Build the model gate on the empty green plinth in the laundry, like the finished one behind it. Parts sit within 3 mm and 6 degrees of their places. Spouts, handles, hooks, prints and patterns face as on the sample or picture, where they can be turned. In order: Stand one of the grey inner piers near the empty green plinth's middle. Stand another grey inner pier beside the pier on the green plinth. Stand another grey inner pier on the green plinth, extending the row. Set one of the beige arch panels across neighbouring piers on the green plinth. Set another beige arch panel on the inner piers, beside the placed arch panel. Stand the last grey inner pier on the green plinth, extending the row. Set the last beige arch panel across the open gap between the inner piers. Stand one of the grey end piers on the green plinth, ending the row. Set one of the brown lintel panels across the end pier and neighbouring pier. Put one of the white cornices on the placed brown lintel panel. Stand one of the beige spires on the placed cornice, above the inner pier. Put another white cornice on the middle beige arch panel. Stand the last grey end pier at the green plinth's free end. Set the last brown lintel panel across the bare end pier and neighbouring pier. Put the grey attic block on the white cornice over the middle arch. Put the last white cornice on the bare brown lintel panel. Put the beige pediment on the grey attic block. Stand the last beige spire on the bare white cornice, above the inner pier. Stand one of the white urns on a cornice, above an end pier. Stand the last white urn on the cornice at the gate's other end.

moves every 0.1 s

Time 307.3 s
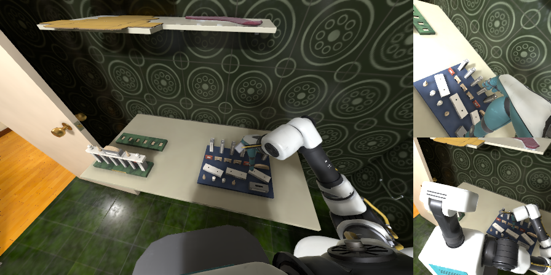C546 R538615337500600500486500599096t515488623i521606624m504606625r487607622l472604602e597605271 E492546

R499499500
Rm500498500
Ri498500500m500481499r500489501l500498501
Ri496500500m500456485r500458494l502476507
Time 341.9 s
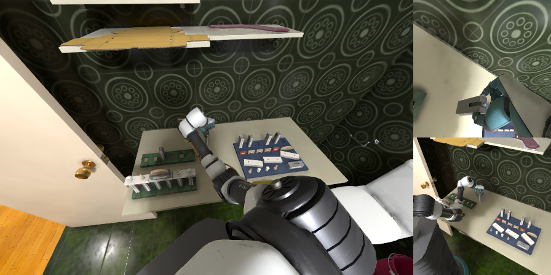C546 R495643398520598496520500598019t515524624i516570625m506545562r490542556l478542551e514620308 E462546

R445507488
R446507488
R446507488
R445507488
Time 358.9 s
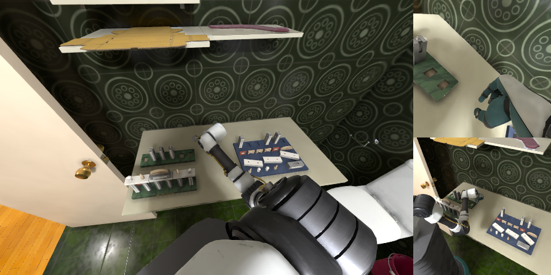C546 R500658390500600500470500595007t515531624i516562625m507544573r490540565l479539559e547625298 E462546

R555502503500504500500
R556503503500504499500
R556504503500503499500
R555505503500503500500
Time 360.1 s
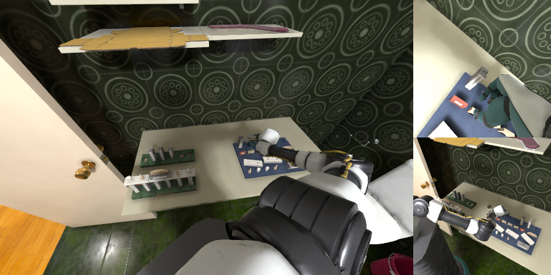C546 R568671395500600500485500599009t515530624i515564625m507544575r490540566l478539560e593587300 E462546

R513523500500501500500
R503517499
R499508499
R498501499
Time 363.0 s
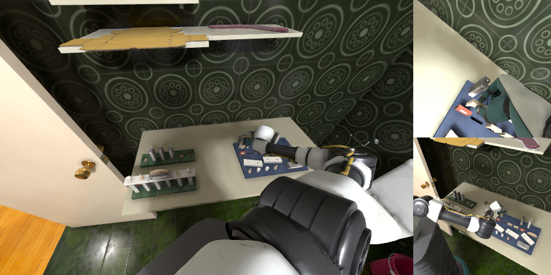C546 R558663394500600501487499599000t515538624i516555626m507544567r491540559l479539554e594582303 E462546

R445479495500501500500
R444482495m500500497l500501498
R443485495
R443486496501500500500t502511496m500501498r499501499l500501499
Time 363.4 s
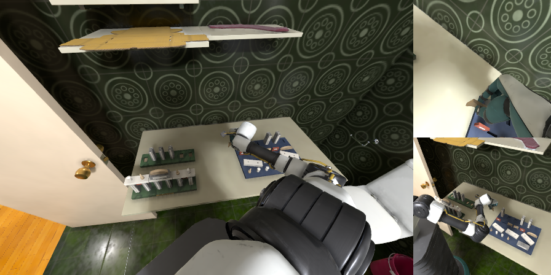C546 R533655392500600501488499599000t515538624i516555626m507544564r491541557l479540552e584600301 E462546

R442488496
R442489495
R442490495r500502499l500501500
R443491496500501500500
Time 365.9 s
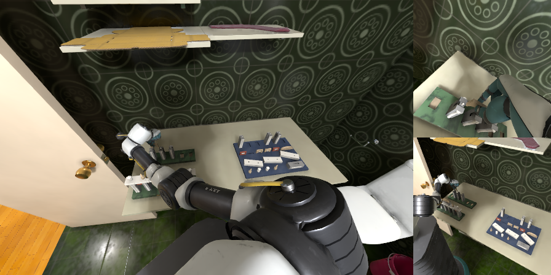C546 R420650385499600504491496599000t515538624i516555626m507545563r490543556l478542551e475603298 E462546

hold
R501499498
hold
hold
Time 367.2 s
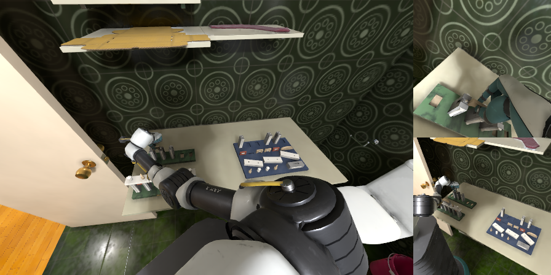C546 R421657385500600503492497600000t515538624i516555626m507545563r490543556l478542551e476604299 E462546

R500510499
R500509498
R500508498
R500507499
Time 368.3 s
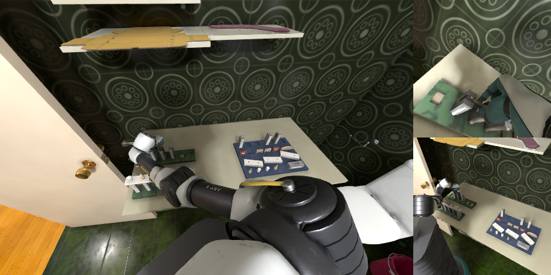C546 R421663385499600503492497600000t515538624i516555626m507545563r490543556l478542551e476603300 E462546

hold
hold
hold
R500499499t502509497i501492497
Rt500503499i500497499
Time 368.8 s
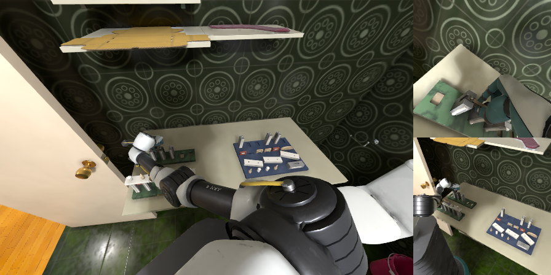C546 R420663385499600503492497600000t515538624i516555626m507545563r490543556l478542551e476603300 E462546

R500498499t500499500i500501500
R500494499t500497500i500503500
R500488498t500495500i500505500
R502482498t500499500i500502500m500500502r500499502l500499501
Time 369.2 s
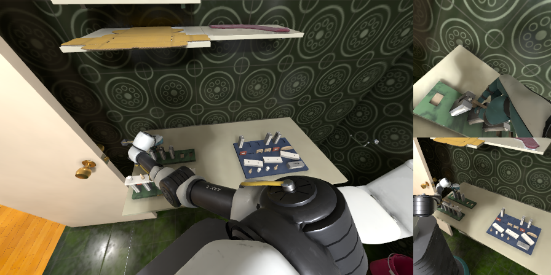C546 R421661386499600503492496600002t515534624i516558626m507545563r490543556l478542551e476603300 E462546

R512480499t500495500i499506500m500498503r500498503
R524481500500500499500m500499503r500497504l501498505
R540486501500500498500m500499506r500499506l500500504
R551490503500499498500m500500505r500499505l500499503
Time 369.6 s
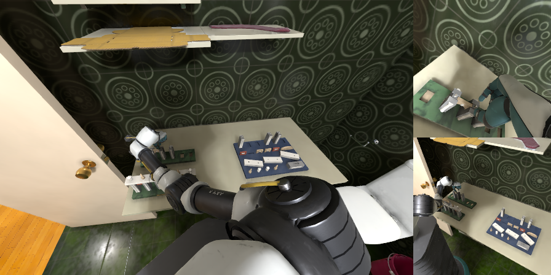C546 R430654386500600504492496600009t515530624i515564626m507544567r490540561l478540555e481610296 E462546

R557495503500499498500r500500504l500500502
R557497503500500497500m500500502
R556498503500500497500m499500502r500500502l501500502
R556499503500499498500m499500502
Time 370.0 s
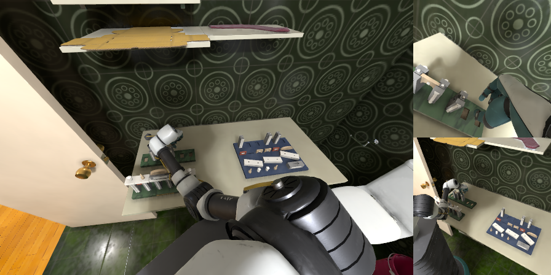C546 R454653388503600504491497600009t515529624i515565626m507543571r490540565l478540558e495620294 E462546

R556500503500499498500m500500502l500500502
R556501503500500497500m500500502l500500501
R556501503500500497500
R557501503
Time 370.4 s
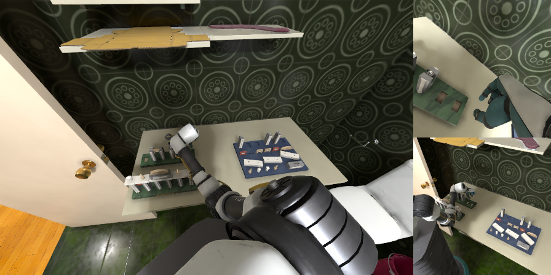C546 R474654389506600504490497599009t515529624i515565626m506543573r490540566l478540559e513627295 E462546

R557501503500499498500
R556502503500499497500
R556503503
R556503503500500498500
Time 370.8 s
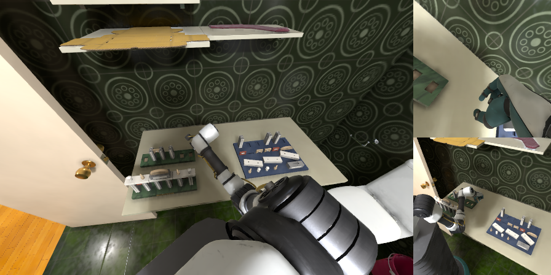C546 R501656391510599504489497599009t515529624i515565626m506543574r490540566l478540559e537627297 E462546

R556503503500500498500
R556503503499500497500
R556503504
R555504504500499498500
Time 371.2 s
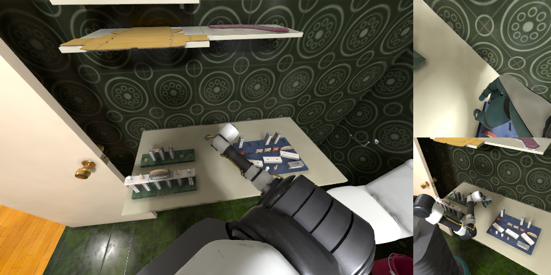C546 R522657392512599503488499599009t515529624i515565626m506543574r490540566l478540559e563618298 E462546

R555505503500499498500
R555505503500499498500
R556506503500500497500
R556507504500500497500
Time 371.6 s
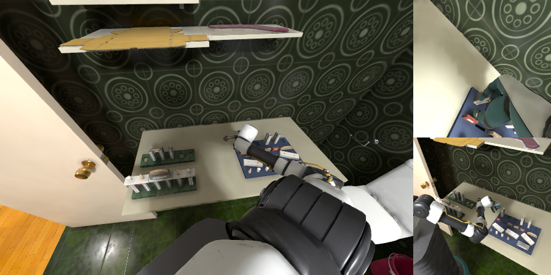C546 R549661394516599503487499599009t515529624i515565626m506543574r490540566l478540559e585600299 E462546

R554509504
R555510504500499498500
R554513503500499498500
R551516503500500498500
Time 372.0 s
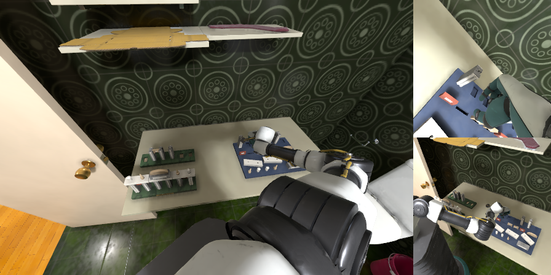C546 R572666396518598503486500599009t515529624i515565626m506543574r490540566l478540559e594585301 E462546

R542522502501500498500
R529525501
R514523499500500499500
R502517500
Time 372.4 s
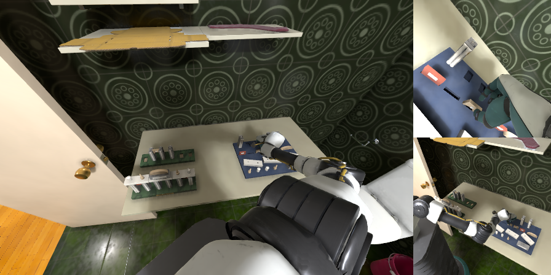C546 R585676397520598503486500599009t515529624i515565626m506543574r490540566l478540559e590594299 E462546

R498509499500500499500
hold
R499498499
hold
Rt500504500i500494500
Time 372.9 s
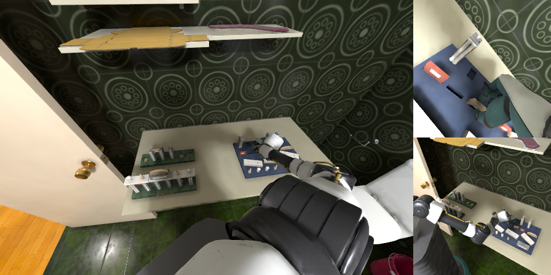C546 R586679397520598503486500599009t515529624i515565626m506543574r490540566l478540559e588597298 E462546

R499499499
R498500499t500504500i501493499
R498500499t500504500i501493500
hold
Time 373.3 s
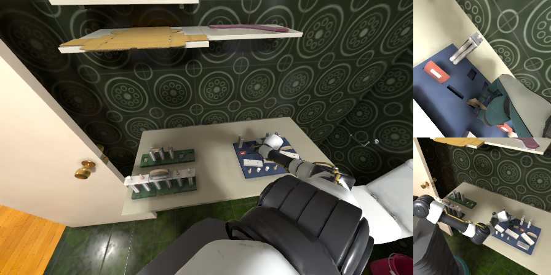C546 R585679397520598503486500599001t515534624i516557626m506543574r490540566l478540559e587598298 E462546

Rt500504500i501495500
Rt500501500
Rt500505498i501492497m500500499r500500499
R499498499t501509496i502488495m500500497r500500497l500500497
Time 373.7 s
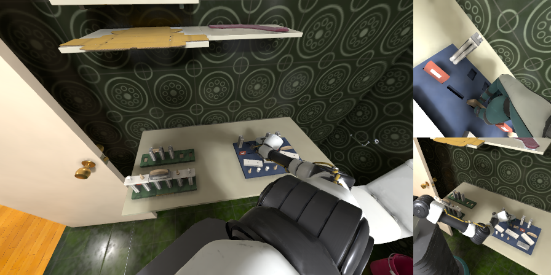C546 R585679397520598503486500599000t515535625i517554626m506543574r490540566l478540559e587598298 E462546

R499494499t501512496i502488495l501500497
R498488499i502489496m500500497r500500497
R495483499m500500497r500500497l501501498
R489480498m500500497l500500498
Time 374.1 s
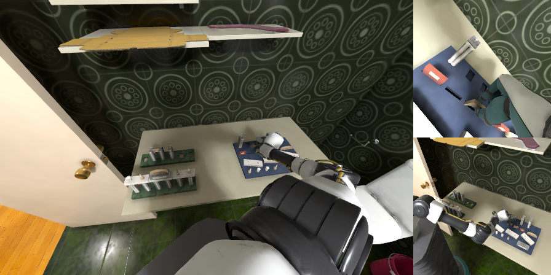C546 R585676397520598503486500599000t515536624i517554626m506544570r490540562l479540556e590594298 E462546

R474477497m500500497r500500497l500500498
R459476496t502510497m500500497l500500498
R449478496m500500497r500501497l500501498
R446480496
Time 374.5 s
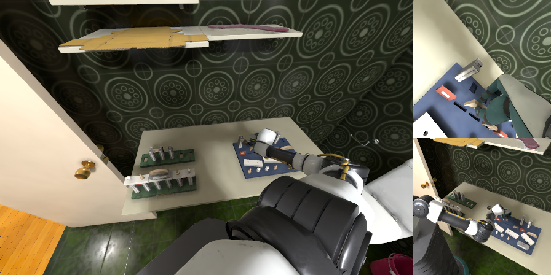C546 R570667396521598503486500599000t515536624i517554626m506544566r490540559l479540553e592590300 E462546

R444483496m500501498l500501498
R444485496500501500500m500501498r500501499
R444486496
R444486496
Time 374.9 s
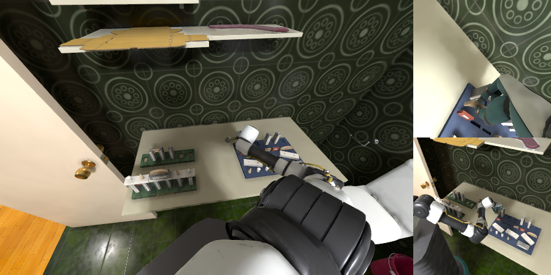C546 R547661394520598503487499599000t515536624i517554626m506545563r490541557l478541551e581605299 E462546

R444487496t503510497r499501499
R443488495
R444489495500501500500
R444489496
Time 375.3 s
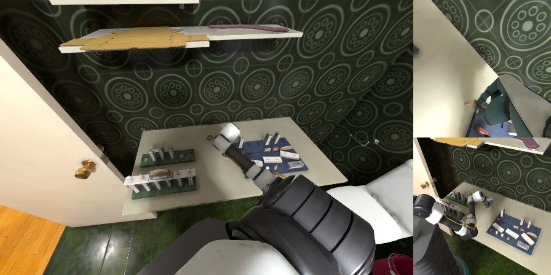C546 R525656393520598503488499599000t516536624i517554626m506545563r490542556l478541551e558621298 E462546

R444489496
R444489496
R444489495500501500500
R444489495
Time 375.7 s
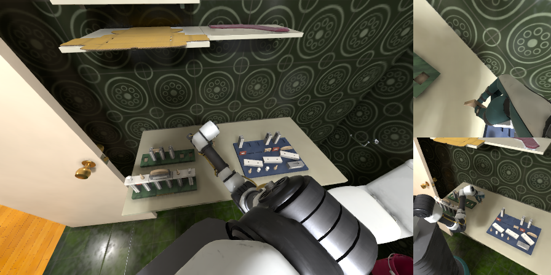C546 R501652392520598503489500599000t516536624i517554626m506545563r490542556l478541551e531627298 E462546

R444490495
R445490496
R445490495
R445491495500501500500
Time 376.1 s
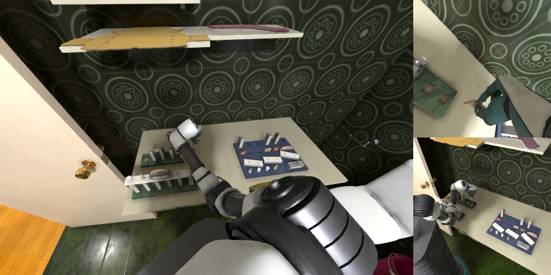C546 R478649390521598502489500599000t516536624i517554626m506545563r490542556l478541551e507624297 E462546

R443492495
R444492495
R444494495
R445496495501501501500
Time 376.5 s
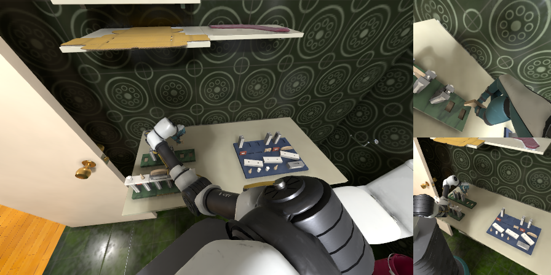C546 R455646389521598502490500599000t516536624i517554626m506545563r490542556l478541551e489616298 E462546

R447499495
R452502495
R467507496
R483510497500500500500
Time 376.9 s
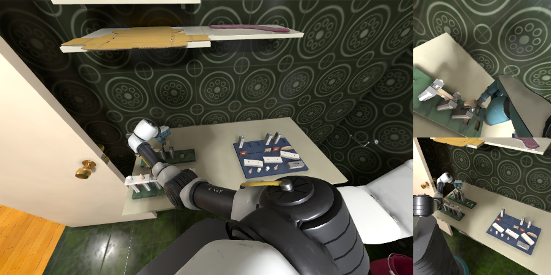C546 R436648387521598502491500600000t516536624i517554626m506545563r490542556l478541551e478606299 E462546

R495507498
hold
hold
R500501499501500500500
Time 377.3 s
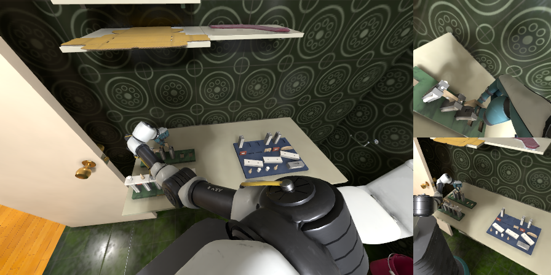C546 R434650387521598502491500600000t516536624i517554626m506545563r490542556l478541551e477605300 E462546

R500504500t504510497r500501499
R500506500502500500500
R500505500
R501504499
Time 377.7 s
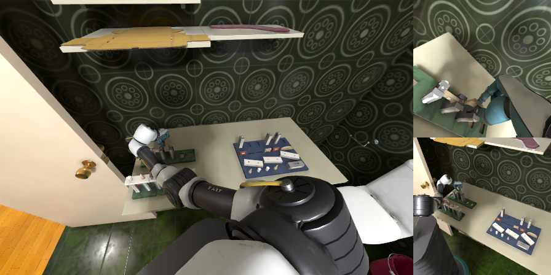C546 R434653388521598504491498600000t517536624i517554626m506545563r490543556l478541551e478605299 E462546

R501503499
R500505498
R499508498
R500510498
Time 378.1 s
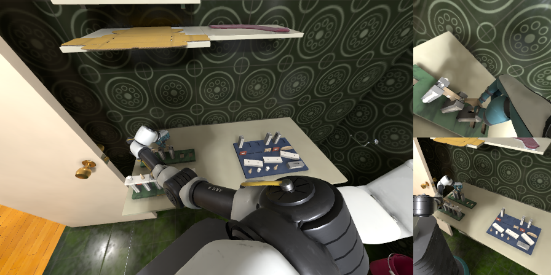C546 R434655388521598504491497600000t517536624i517553626m506545563r490543556l478541551e478605300 E462546

R500511499
R500512499
R500511499
R500509498t501511497
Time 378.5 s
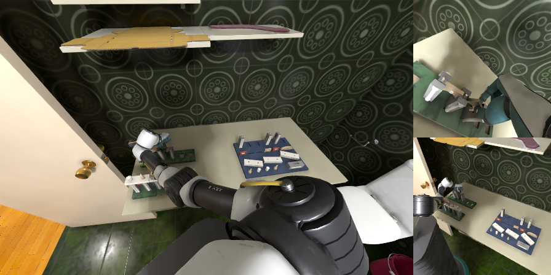C546 R434661388521598504491498600000t517536624i517553626m506545563r490543556l478541551e478605300 E462546

R500506498
hold
hold
hold
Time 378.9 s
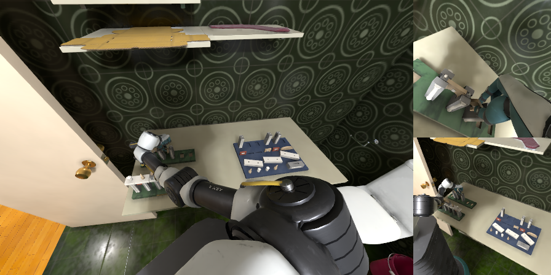C546 R435663388521598504491498600000t517536624i517553626m506545563r490543556l478541551e478605301 E462546

R500496499
R500494499
R500492499
R500491498
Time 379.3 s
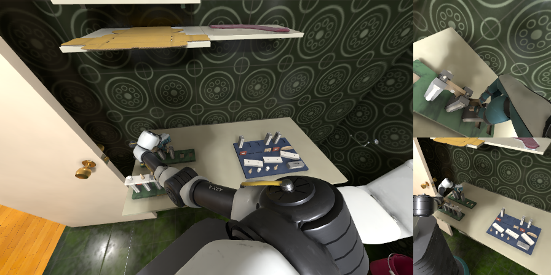C546 R435661388521598504491498600000t517536624i517553626m506545563r490543556l478541551e479605300 E462546

R500491498
R501492498
R502491499
R502491499
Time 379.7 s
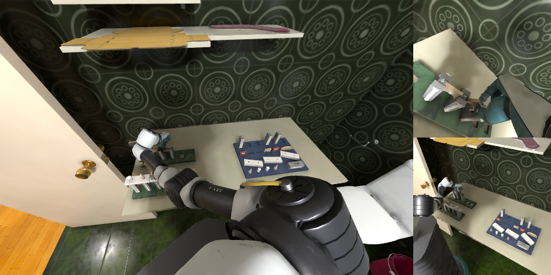C546 R435659388521598504491498600000t517536624i517553626m506545563r490543556l478541551e479606300 E462546

R502491499
R502492499
R502491499
R502491499
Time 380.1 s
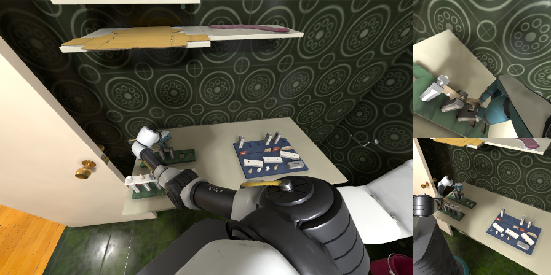C546 R436656388520598504491498600000t517536624i517553626m506545563r490543556l478541551e479607299 E462546

R501488499
R500486499
R500485499
R500487498
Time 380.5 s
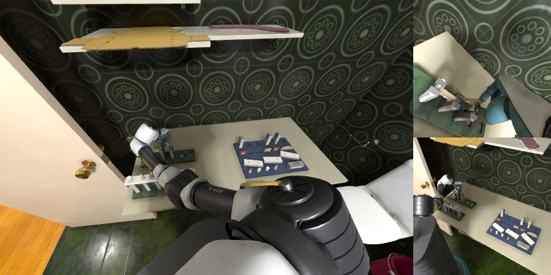C546 R436651388521598504491498600000t517536624i517553626m506545563r490543556l478541551e479607299 E462546

R500491498
hold
hold
hold
R503493500
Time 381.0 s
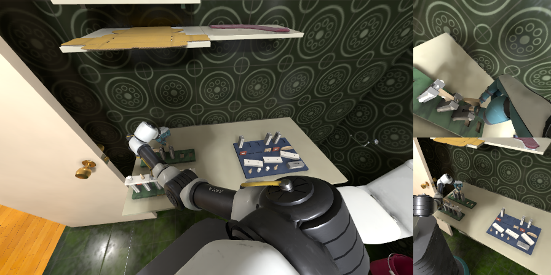C546 R436649388521598504491498600000t517536624i517553626m506545563r490543556l478541551e479607299 E462546

R509488501
R523490505
R536497508
R546504512
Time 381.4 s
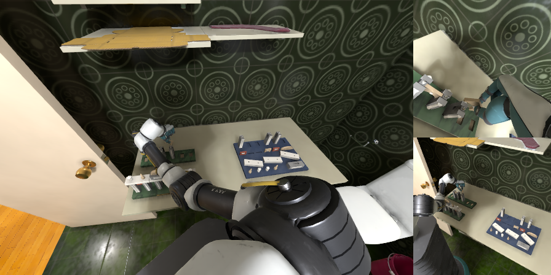C546 R445647391520598504491498600000t517536624i517553626m506545563r490543556l478541551e484610299 E462546

R548509512
R549513512
R548514512
R547515512
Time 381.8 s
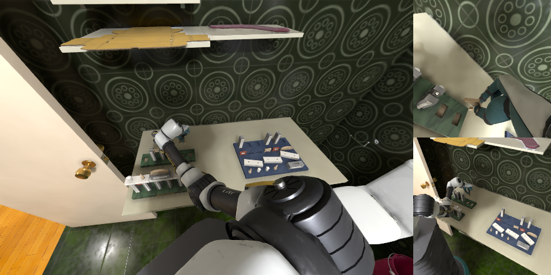C546 R465652396520598504491498600000t517536624i517553626m506545563r490543556l478541551e497618301 E462546

R548517511
R548518511
R547518512
R546520512
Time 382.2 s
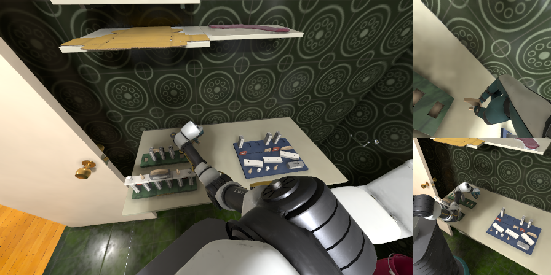C546 R483659401520598504491498600000t517536624i517553626m506545563r490543556l478541551e513622303 E462546

R544522511
R542525510
R537527509
R526525506
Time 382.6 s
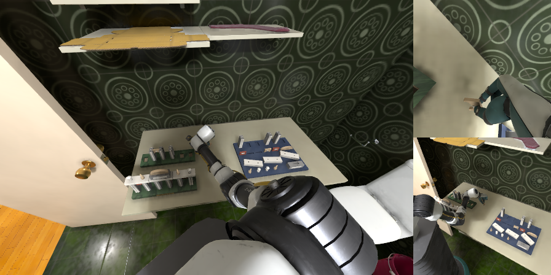C546 R502671406521598504491498600000t517536624i517553626m506545563r490543556l478541551e525623305 E462546

R514520502
R505513500
R501508499
R499503499
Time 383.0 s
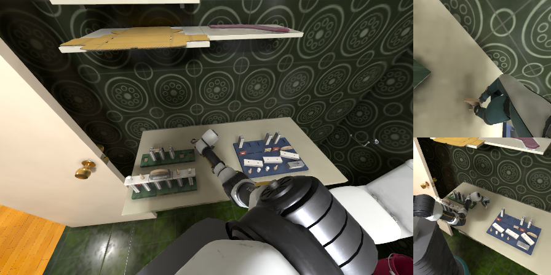C546 R506679407521598504491498600000t517536624i517553626m506545563r490543556l478541551e526623306 E462546

hold
R499498499501500502500
R498498498500500503500
R498499498500500504500
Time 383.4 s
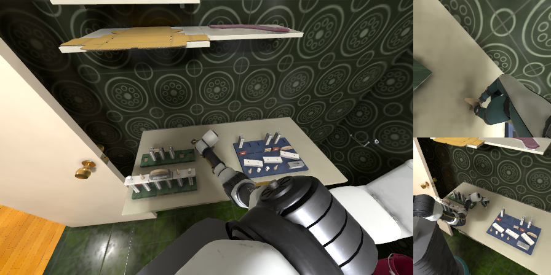C546 R506679407518598504491497600000t517536624i517553626m506545563r490543556l478541551e527623306 E462546

R497499499499500505500
R497499498499500506500
R497499498499500507500
R497500498499500507500t501511496i501490496
